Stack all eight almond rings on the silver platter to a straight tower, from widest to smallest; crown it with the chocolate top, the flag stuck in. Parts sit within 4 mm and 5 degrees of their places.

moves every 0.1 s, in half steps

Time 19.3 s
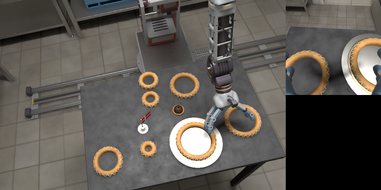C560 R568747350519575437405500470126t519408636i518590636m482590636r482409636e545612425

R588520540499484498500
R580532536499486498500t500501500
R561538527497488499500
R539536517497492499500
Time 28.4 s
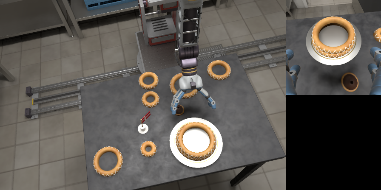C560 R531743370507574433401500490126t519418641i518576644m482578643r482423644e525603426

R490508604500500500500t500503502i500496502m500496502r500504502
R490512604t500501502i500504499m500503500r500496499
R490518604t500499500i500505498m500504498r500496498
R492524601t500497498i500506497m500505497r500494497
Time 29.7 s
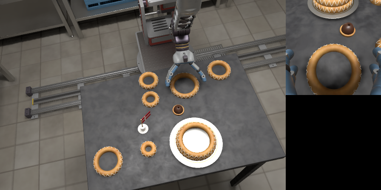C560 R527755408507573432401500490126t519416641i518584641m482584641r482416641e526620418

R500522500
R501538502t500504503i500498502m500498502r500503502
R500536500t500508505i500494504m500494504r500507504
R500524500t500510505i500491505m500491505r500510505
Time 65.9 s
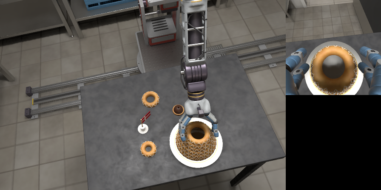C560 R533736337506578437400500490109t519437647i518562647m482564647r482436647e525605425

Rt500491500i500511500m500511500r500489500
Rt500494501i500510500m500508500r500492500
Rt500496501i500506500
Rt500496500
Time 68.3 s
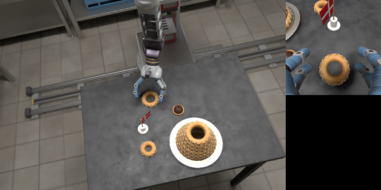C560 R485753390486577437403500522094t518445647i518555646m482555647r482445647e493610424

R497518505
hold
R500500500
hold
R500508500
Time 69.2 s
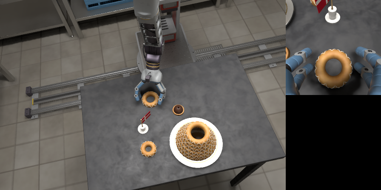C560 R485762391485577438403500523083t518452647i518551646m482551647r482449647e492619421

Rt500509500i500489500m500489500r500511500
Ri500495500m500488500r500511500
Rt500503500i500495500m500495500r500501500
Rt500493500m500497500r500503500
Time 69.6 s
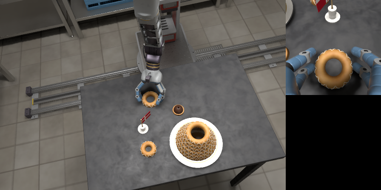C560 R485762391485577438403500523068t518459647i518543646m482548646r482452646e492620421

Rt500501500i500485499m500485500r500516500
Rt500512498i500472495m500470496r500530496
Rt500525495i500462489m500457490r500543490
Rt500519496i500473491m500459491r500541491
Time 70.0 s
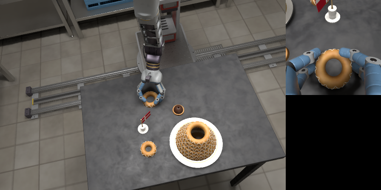C560 R485762391485577438403500523023t518473644i518513640m482545646r482455646e492620421

Rt500492501i500521504m500492500r500507500
Ri500531508m500492500r500508500
Rm500491500r500509500
Rt500495501m500489500r500511500
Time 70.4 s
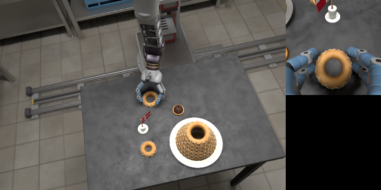C560 R485762391485577438403500523060t518461646i518537646m482546646r482454646e492620421

Rm500487500r500513500
Rm500486500r500514500
Rm500484500r500515500
Rm500483499r500517499
R500498500m500482499r500518499
R502484499m500481499r500519499
R506466494500498500500m500479499r500520499
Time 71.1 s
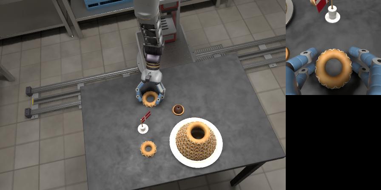C560 R485762391485577438403500523062t518460647i518539646m482546647r482454647e492618421

R514452483500496500500m500478498r500521498
R520454477500494500500m500477498r500523498
R522462476500494500500m500476497r500524497
R516476483m500475497r500525497
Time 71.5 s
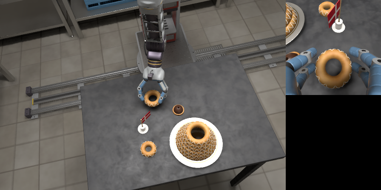C560 R489752386488577437402500520062t518460647i518539646m482545647r482454647e496609424

R508488491m500474496r500526496
Rm500473496r500527496
Rm500472496r500528496
Rm500471495r500529495
R502492499m500470495r500530495
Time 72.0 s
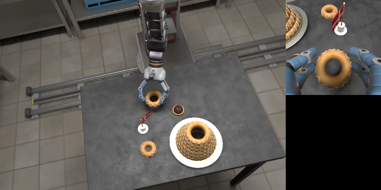C560 R490750385488577437402500519062t518460647i518539646m482545647r482455647e497607425

R503478497500498500500m500469494r500531494
R512458486500496500500m500468494r500532494
R528442468500492500500m500467493r500533493
R545436450500490500500m500466493r500534493
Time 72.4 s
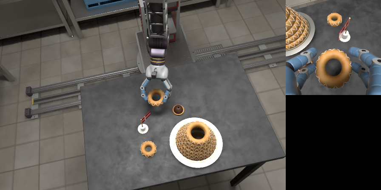C560 R494741381490577436401500515062t518460647i518539646m482545647r482455647e500600429

R556440437500488500500m500465493r500535493
R562448430500486500500m500465492r500536492
R565454425500486500500m500464492
R567460425500486500500m500463491r500537491
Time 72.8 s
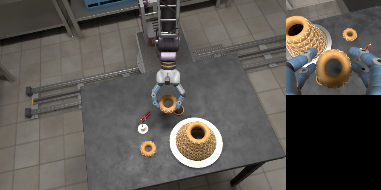C560 R507730366496577436400500506062t518460647i518539646m482545647r482455647e510592433

R568464422500486500500m500462491r500538491
R568470422500486500500m500461490r500539491
R570474422499488498500r500540490
R569480424499488498500m500460490r500541490
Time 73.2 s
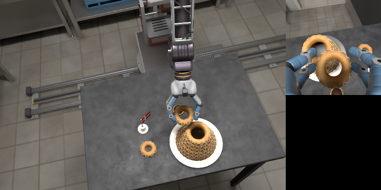C560 R522724349503577436400500496062t518460647i518539646m482545647r482455647e518591433

R567490425500488500500
R558504436500492500500m500459489r500542489
R541518456498494501500m500458489r500543489
R521526475
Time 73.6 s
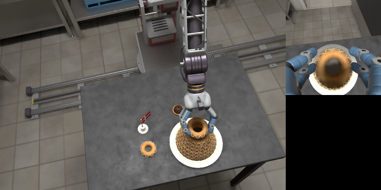C560 R533726337506577436400500490062t518460647i518539646m482544647r482456647e524597429

R507528489m500457489
R501522497
R500516500
R500510500
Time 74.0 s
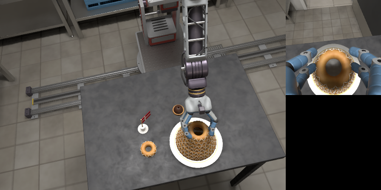C560 R534730336506576436400500490062t518460647i518539646m482544647r482456647e525602427

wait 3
Rm500495500r500505500
Rt500496500i500504500m500498500r500502500
Rt500493500i500508500m500501500r500499500
Rt500490500i500511500m500504500r500496500
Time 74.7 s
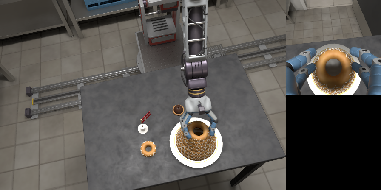C560 R533731336506576436400500490068t518457647i518542646m482547647r482453647e525602426

Rt500489500i500512500m500508500r500492500
Rt500489500i500512500m500512499r500488500
Rt500489500i500512500m500512500r500487500
Rt500488500i500512500m500511500r500489500
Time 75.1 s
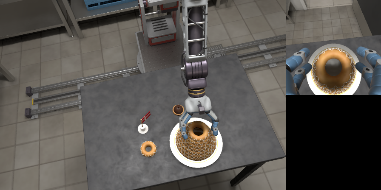C560 R533731337506576436400500490093t518446647i518554647m482556647r482444647e525602426

Rt500489500i500511500m500510500r500490500
Rt500488500i500511500m500510500r500490500
Rt500490500i500511500m500510500r500490500
Ri500507500
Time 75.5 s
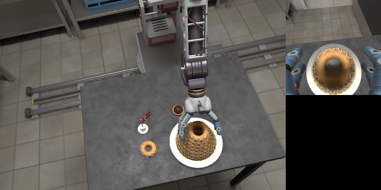C560 R533731336506576436400500490126t519429647i518571647m482571647r482429647e525602426

Rt500498500i500501500m500501500r500499500
R500490500t500509500i500493500m500493500r500506500
R499474498t500509500i500490500m500490500r500510500
R490464488t500510500i500489500m500489500r500511500
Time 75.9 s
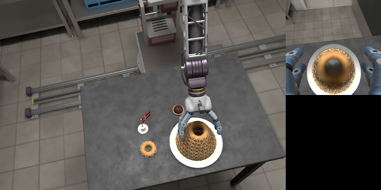C560 R533728336506576436400500490117t519434647i518567647m482567647r482432647e525600427

R477462474500504500500t500508500i500490500m500489500r500511500
R455472457502508499500t500507500i500489500m500489500r500511500
R435482445500510500500t500506500i500489500m500489500r500511500
R414500447500514500500t500505500i500490500m500491500r500510500
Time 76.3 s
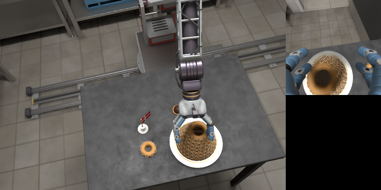C560 R524722328503577436400500495096t519443647i518554647m482554647r482445647e520600427

R408514459500514500500t500506500i500496500m500496500r500504500
R402528476499514498500t500507500i500497500m500497500r500503500
R401540493500514500500t500499500i500494500m500494500r500505500
R409546505498518501500t500509500i500479498m500479498r500520498
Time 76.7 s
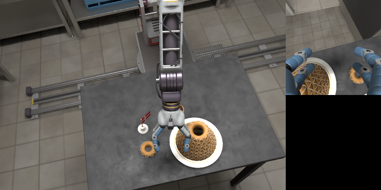C560 R504728322497577436400500505083t518449647i518548647m482548647r482451647e510607424

R423550515498524501500t500499500i500500499m500499500r500501500
R434554523500528500500t500503499i500505500m500505500r500496500
R443556524500532500500t500500499
R453564523500534500500
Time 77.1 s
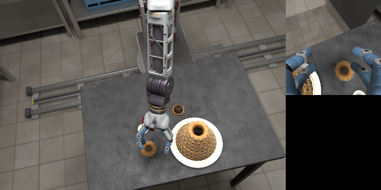C560 R489739326485577438403501525079t518451647i518547647m482546647r482454647e505614421

R460572521501534502500
R470572518501528502500
R482558510500518500500
R491538505
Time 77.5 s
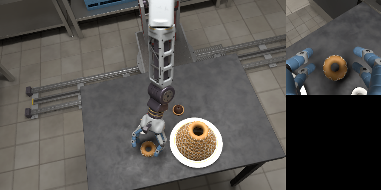C560 R482753330473577442410500543079t518452646i518548647m482548647r482452647e505625417

R496518501
hold
R500500500
hold
R500508500
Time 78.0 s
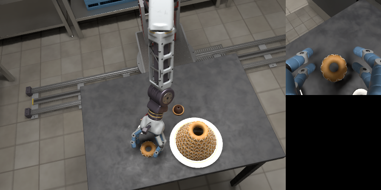C560 R482755330472577442410500544079t518452646i518548647m482548647r482452647e505627416

R500528500
R500540500t500504500i500498500m500497500r500502500
R500534500t500507500i500494500m500494500r500506500
R500520500t500510500i500491500m500491500r500509500
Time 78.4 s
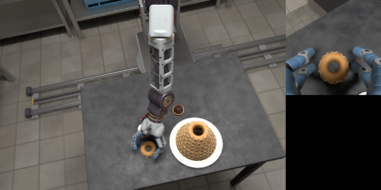C560 R482762330472577442410500544072t518457646i518545647m482545647r482455647e504632415

R500510500t500511500i500489500m500489500r500511500
Rt500502500i500493500m500492500r500507500
Rt500505499i500492499m500489499r500510499
Rt500512498i500481496m500476496r500522496
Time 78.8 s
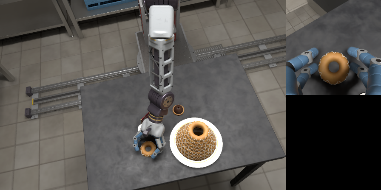C560 R481762330472577442410500544054t518465646i518535646m482542646r482460647e504633415

Rt500523494i500469490m500463490r500536490
Rt500522494i500469489m500459488r500540488
Rt500493502i500510503m500492500r500507500
Rm500491501r500508501
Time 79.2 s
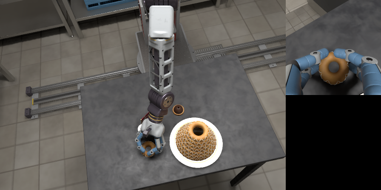C560 R481762330472577442410500544008t518484642i518509639m482539646r482462646e504633415

Rm500490501
Rm500488500r500511499
Rm500486500r500513499
Rm500485499r500514498
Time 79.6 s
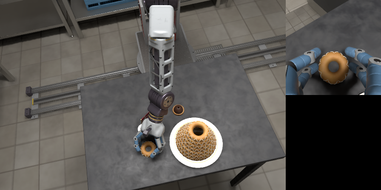C560 R482762330472577442410500544047t518468646i518531646m482540647r482460647e504633415

Rm500483498r500516498
R500506500m500482498r500517498
Rm500481497r500518497
Rm500479497r500520497
R500500500m500478497r500521497
R500488500m500477496r500523496
R502468499500498500500m500476496r500524496
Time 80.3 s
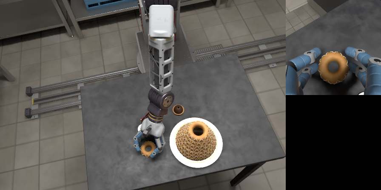C560 R482762330472577442410500544047t518468646i518531646m482539647r482460647e504632415

R504446499500494500500m500475495r500525495
R504440501500494500500m500474494r500526494
R504448501500494500500m500473494r500527494
R506466500m500472493r500529493
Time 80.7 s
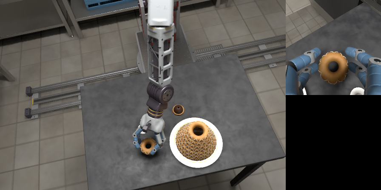C560 R483750330474577441408500540047t518468646i518531646m482539647r482461647e504622418

R503484501500498500500m500471493r500530493
Rm500470492r500531492
Rm500469492r500532492
Rm500468491r500533491
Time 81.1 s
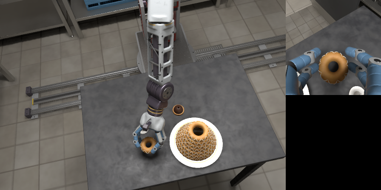C560 R483748330475577441408500539047t518468646i518531646m482538647r482461647e504620418

R503496501m500467491r500534491
R509482501500498500500m500466490r500535490
R520464502500492500500m500465490r500536489
R537448505500486500500m500464489r500537489
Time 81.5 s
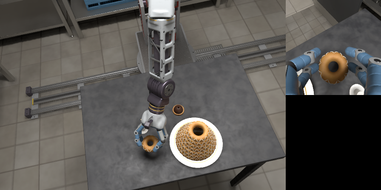C560 R485745331476577440407500537047t518468646i518531646m482538647r482461647e505617420

R557438508500482500500m500463489r500538488
R569434508500480500500m500462488r500539488
R574436510500480500500m500461488r500540487
R579440511500478500500r500541487
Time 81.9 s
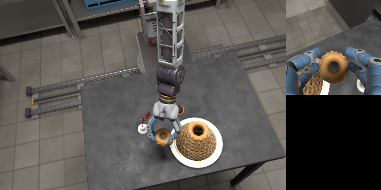C560 R501730333486576437402500522047t518468646i518531646m482538647r482462647e511604425

R583442510500476500500m500460487r500541486
R585446509502476499500m500459486r500542485
R587450511502476499500m500458485r500543485
R587458511500476500500m500457485
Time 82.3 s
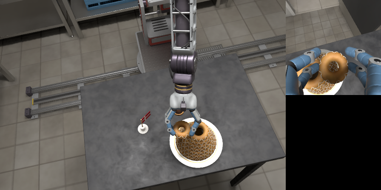C560 R519718335497577436400500504047t518468646i518531646m482538647r482462647e518595431

R583474510500478500500
R568496508499482498500
R548516506499486498500
R528534504500490500500
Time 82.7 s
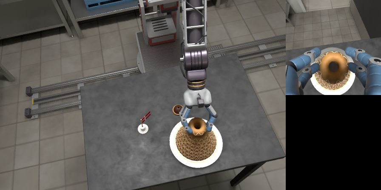C560 R532719337505576436400500492047t518468646i518531646m482538647r482462647e524593432

R515540502500494500500
R504534501
R500522500
R498516501
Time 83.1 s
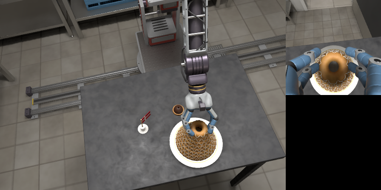C560 R534725337506576436400500490047t518468646i518531646m482538647r482462647e524598429

R500510500
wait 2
Rt500499500i500502500m500495499r500505499
Rt500495500i500505500m500498499r500502499
Rt500492500i500509500m500501499r500498499
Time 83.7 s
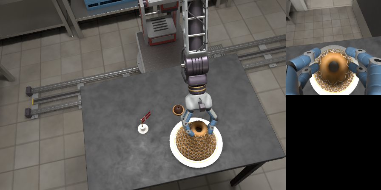C560 R534726337506576436400500490050t518467646i518533646m482540647r482460647e524598429

Rt500489500i500511500m500504499r500496499
Rt500489500i500512500m500508499r500492499
Rt500489500i500512500m500512500r500488500
Rt500489500i500512500m500512500r500488500
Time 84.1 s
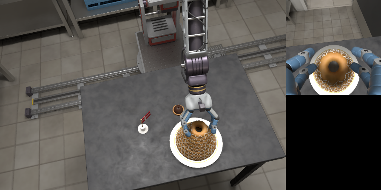C560 R534726337506576436400500490076t518454646i518546646m482547646r482453646e524598429

Rt500488500i500512500m500511500r500489500
Rt500488500i500512500m500510500r500490500
Rt500490500i500512500m500511500r500489500
Rt500489500i500512500m500511500r500489500
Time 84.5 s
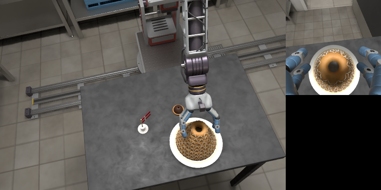C560 R534726337506576436400500490105t519439646i518560647m482560646r482440646e524598429

Rt500491501i500511500m500511500r500489500
Rt500496501i500503500m500503500r500497500
R500488500t500512500i500491500m500491500r500510500
R498474501t500512499i500488500m500487500r500513500
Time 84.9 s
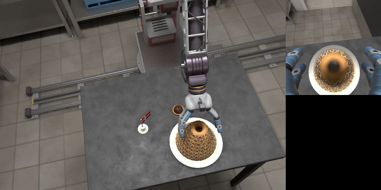C560 R534725337506576436400500490116t519434648i518566647m482566647r482434647e524598429

R495466510t500512499i500489500m500488500r500512500
R491470524t500506500i500491500m500491500r500509500
R482484543500502500500t500504500i500490500m500490500r500510500
R473506563500504500500t500503500i500489500m500489500r500511500
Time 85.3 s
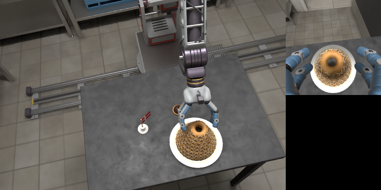C560 R532719340506576436400500491092t518446647i518555647m482554647r482446646e523592433

R469528577498504501500t500505500i500489500m500490500r500505500
R469542581498504501500t500507500i500496500m500495500r500505500
R468554579498504501500t500508500i500495500m500496500r500504500
R467562575500506500500t500498500m500496500r500505500
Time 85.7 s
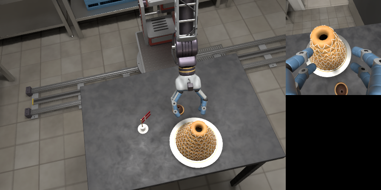C560 R526726356504576435400500494076t518453647i518545647m482544647r482454646e520591433

R471572570500506500500t500506500i500483498m500483498r500517499
R475578562498504501500t500499500i500499500m500499500r500501500
R478582551498504501500t500504500
R483582541t500503500i500506501m500507501r500494501
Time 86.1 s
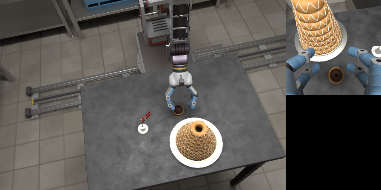C560 R519743371502575434400500497067t518455647i518538647m482538646r482461646e518602426

R489568526t500503500i500504500m500504500r500497500
R494548514497502499500r500499500
R497524505
R499510503500500500500
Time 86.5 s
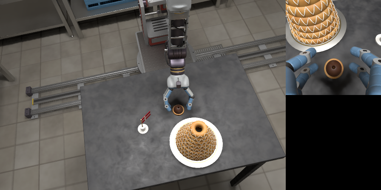C560 R517754375501574433400500499068t518458647i518542647m482542646r482459647e517613421

hold
R500500500
hold
R502516499
R502536499t500501500i500499500m500499500r500501500
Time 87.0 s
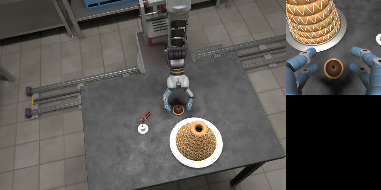C560 R517755375501574433400500498068t518458647i518542647m482542646r482458647e517614420

R502538499t500505500i500496500m500495500r500505500
R500528500t500508500i500492500m500492500r500508500
R500516500t500510500i500489500m500489500r500511500
Rt500511500i500488500m500488500r500512500
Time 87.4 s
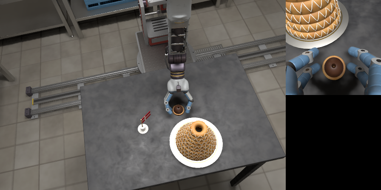C560 R518762375501574433400500498054t518465647i518536647m482535646r482465647e517620418

Rt500511500i500488500m500488500r500512500
Rt500511500i500488500m500492500r500508500
Rt500501499i500498499m500496499r500504499
Rt500501498i500496498m500492497r500509497
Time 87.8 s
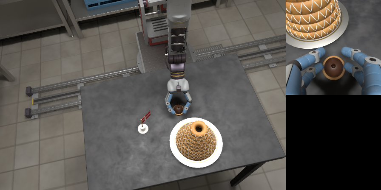C560 R518761375501574433400500498030t518477647i518524647m482530647r482470647e517620418

hold
Rm500492498
Rt500504499i500496499m500491498r500510498
Ri500495499m500489498r500511498
Rt500505500i500494499m500488498r500512498
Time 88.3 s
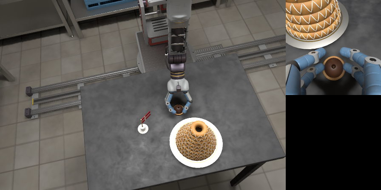C560 R518761375501574433400500498025t518479645i518520645m482528646r482473646e517620418

Rt500505499i500494498m500486497r500514497
Rt500505499i500494498m500484496r500516496
Rt500505499i500494499m500483496r500517496
hold
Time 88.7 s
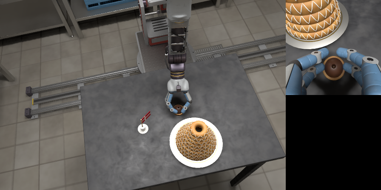C560 R518761375501574433400500498012t518485644i518513643m482527646r482474646e517620418

Rt500501500i500498500
hold
hold
R500490500
